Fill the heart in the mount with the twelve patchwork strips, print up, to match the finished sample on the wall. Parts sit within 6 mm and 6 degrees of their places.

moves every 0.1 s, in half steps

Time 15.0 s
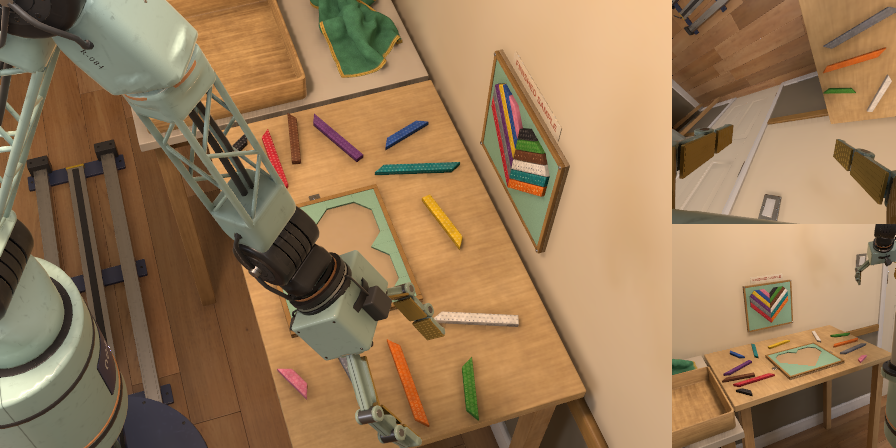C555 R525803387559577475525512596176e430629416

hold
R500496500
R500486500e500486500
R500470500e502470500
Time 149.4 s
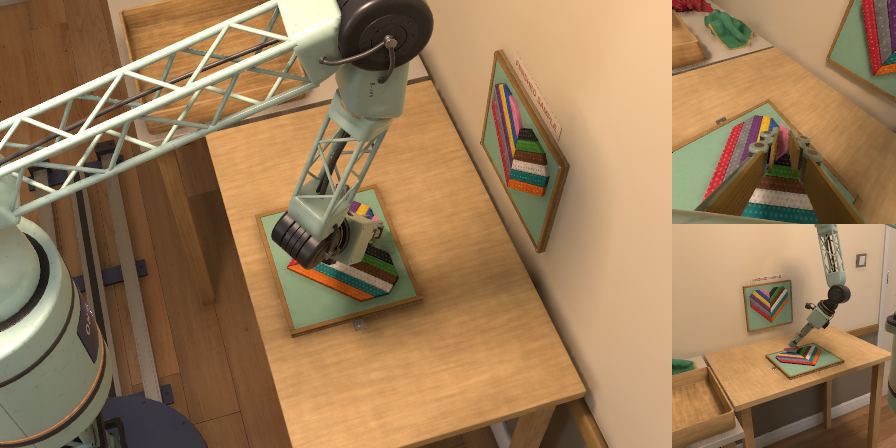C555 R507869506532575558588500452019e509692465

R500508502502500498500
R497514504502502498500
R497518504
R500518502
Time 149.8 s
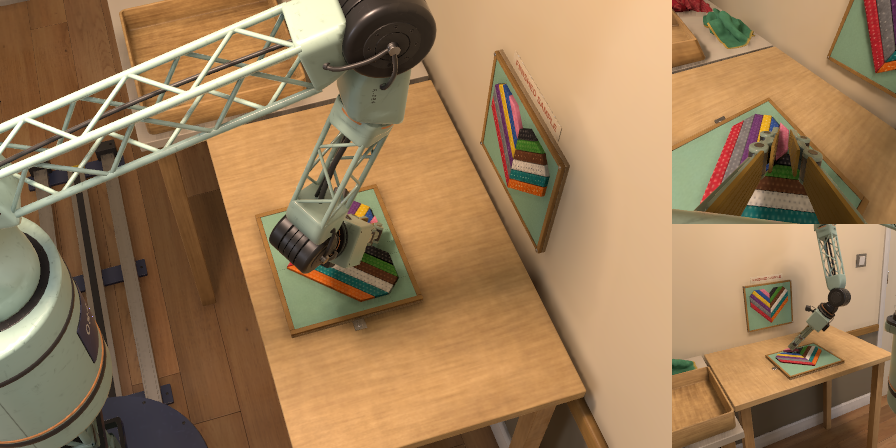C555 R507872507533574558587500451019e510695465

R500516500
R500512500
R500506502
R501502504500500498500
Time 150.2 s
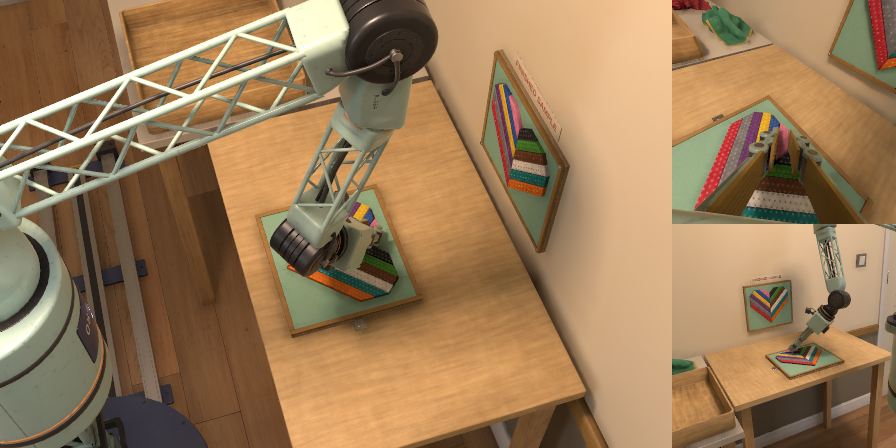C555 R507875507533574558587500451019e511698466

R500502500507500495500
R499502496513500494500
R499504496513500494500
hold
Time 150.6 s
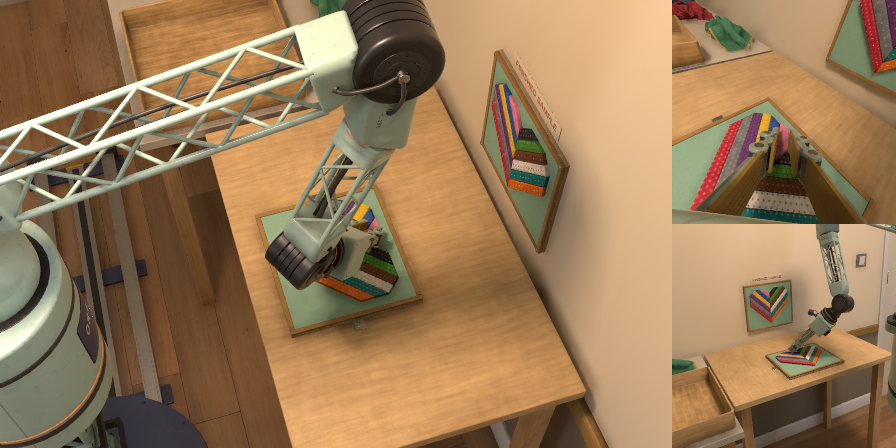C555 R507875507536569563587500451019e514704462

hold
hold
hold
R500500500500500500540
hold
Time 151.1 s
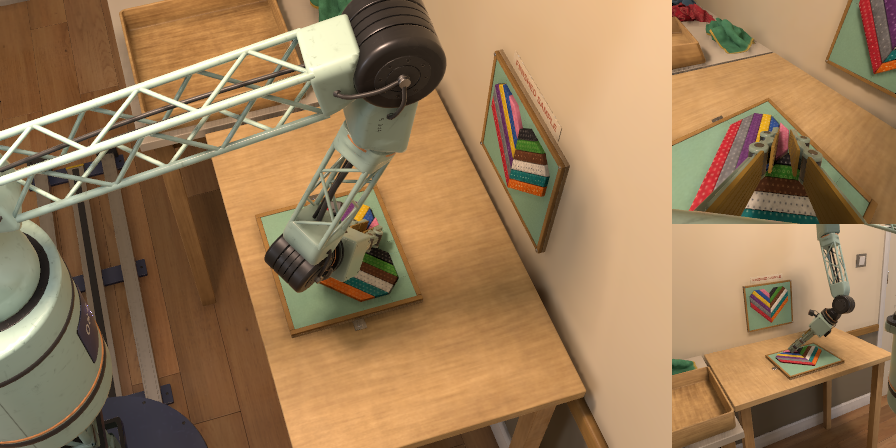C555 R507875507536569563587500451019e514706462

hold
hold
hold
hold
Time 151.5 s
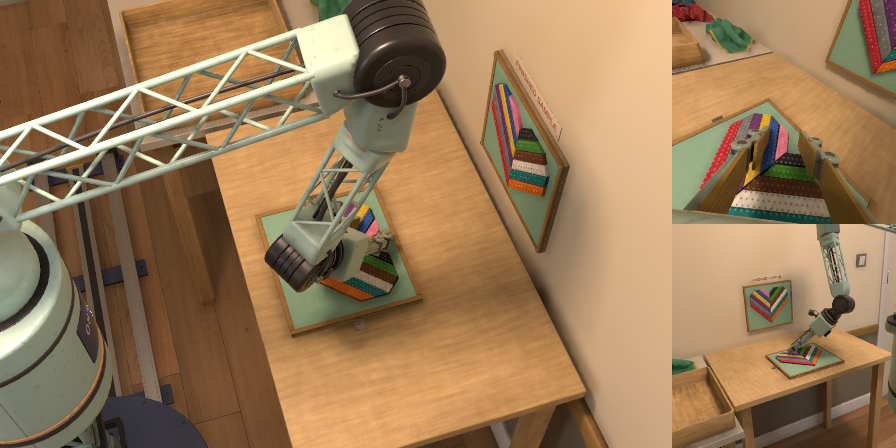C555 R507875507536569563587500451059e514705462

hold
hold
R500496500
R500488500
R498472498
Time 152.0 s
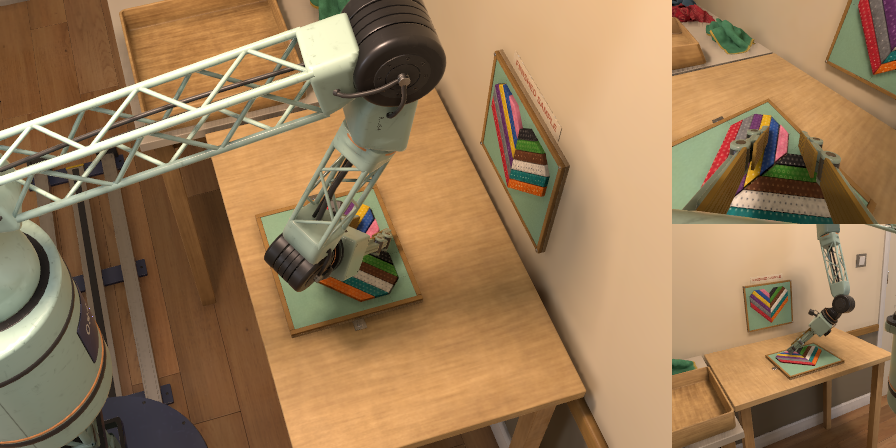C555 R507874507536569563587500451060e514704462

R497454491
R491438482
R484426471
R479422462
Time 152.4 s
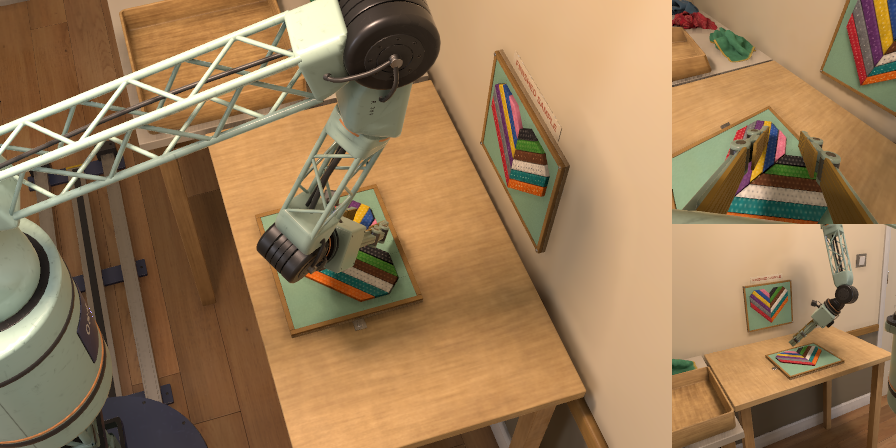C555 R505861503536569563587499451060e511691457

R478426460
R481438465
R486454472
R491470480
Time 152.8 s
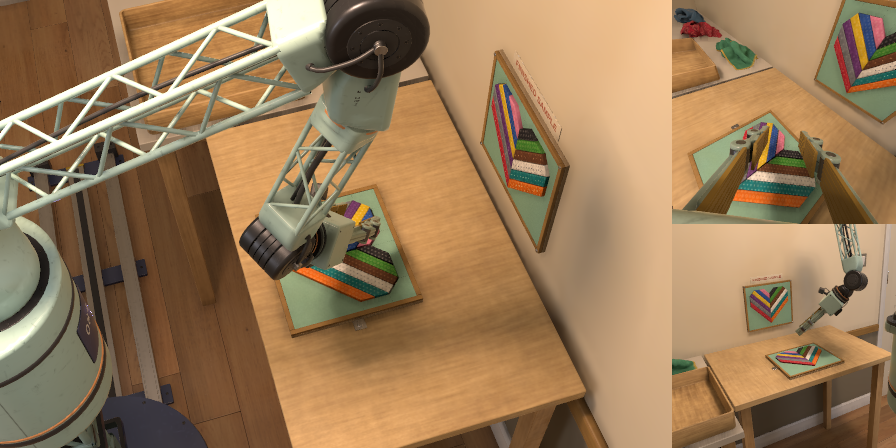C555 R500847495536569563587499451060e507677447

R495484491
R496494497
hold
hold
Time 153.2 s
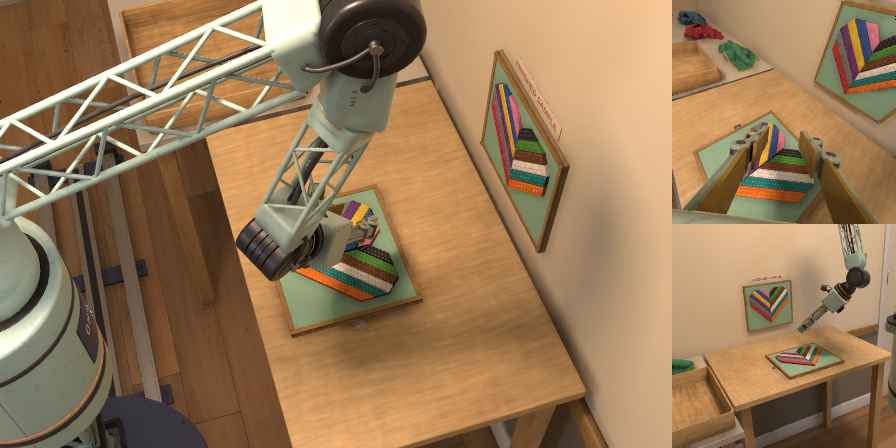C555 R500845494536569563587499451060e506675445

R502500500
hold
hold
hold
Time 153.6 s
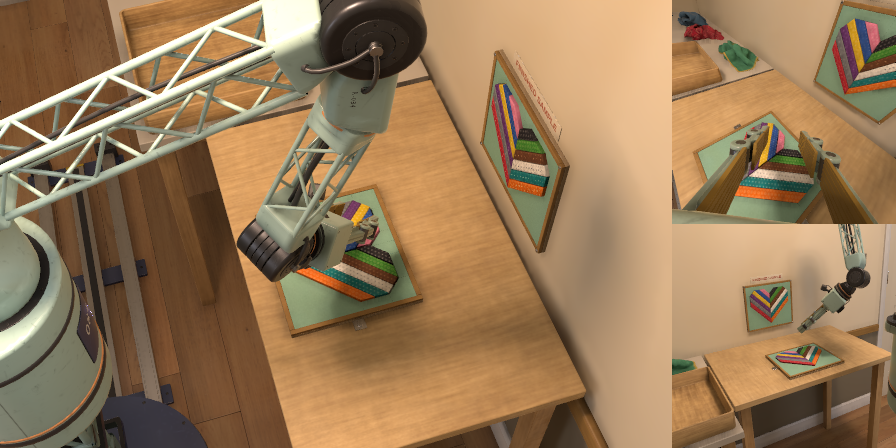C555 R500845494536569563587500451060e506675445

hold
hold
hold
hold
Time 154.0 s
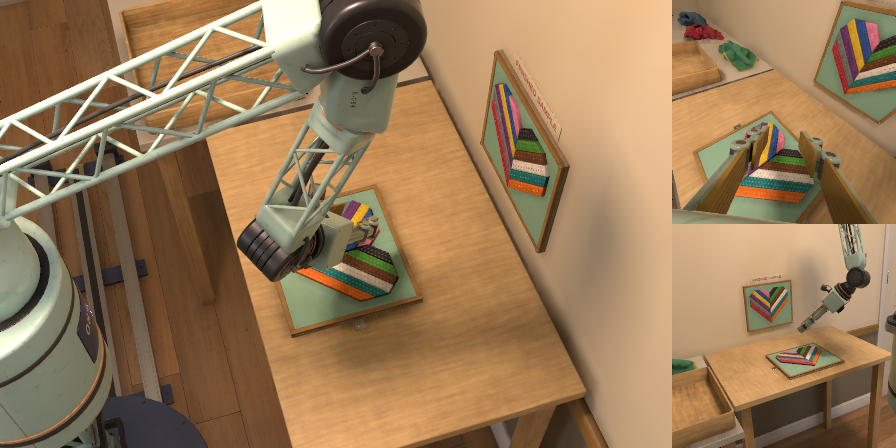C555 R500845494536569563587500451060e506675445

hold
hold
hold
hold
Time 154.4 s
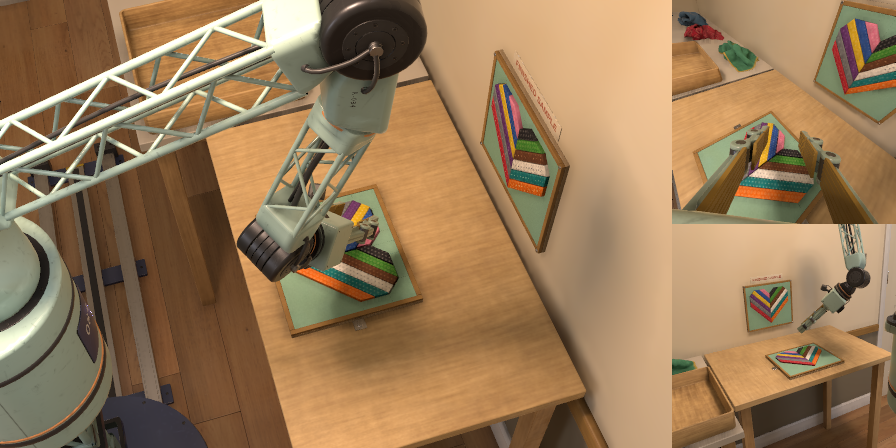C555 R500845494536569563587500451060e506675445

done
